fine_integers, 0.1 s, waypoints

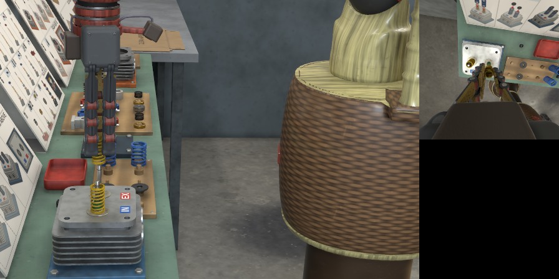R 482 457 177, 0 0 -100, 39 -92 0, 19. Camera 225 1397 534, 9 -94 -34, -99 -11 5
48170,45710,17711,30786,6183,60,1947

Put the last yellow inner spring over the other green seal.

48102,45666,16854,30768,6137,125,1674
